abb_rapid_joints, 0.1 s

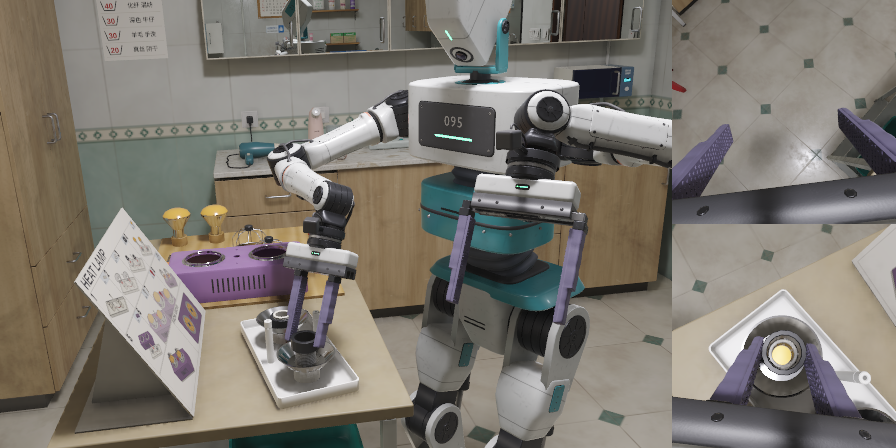R joints 72 20 -86 96 -130 73 55, 540 7 84, 43 19 -88, 40 -92 1, 50. L joints 95 77 -79 118 -108 88 60, 490 403 269, 47 18 -86, 35 -94 0, 128. Torso joints 386. Base. Camera 1114 874 625, -57 -76 -30, -79 61 -4
T_ROB_R: MoveAbsJ [71.9,19.6,-85.8,95.8,-130.2,73.0,55.3], vmax, fine, tool0;
T_ROB_R: g_MoveTo 49.6;
T_ROB_L: MoveAbsJ [94.9,76.8,-79.3,118.1,-108.5,88.3,60.2], vmax, fine, tool0;
T_ROB_L: g_MoveTo 128.0;
Set_torso [386.1];
Set_base [0.0,0.0,0.0];

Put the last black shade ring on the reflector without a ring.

T_ROB_R: MoveAbsJ [71.4,19.6,-86.0,95.5,-130.8,72.5,55.4], vmax, fine, tool0;
T_ROB_R: g_MoveTo 39.6;
Set_base [0.0,-0.1,0.0];
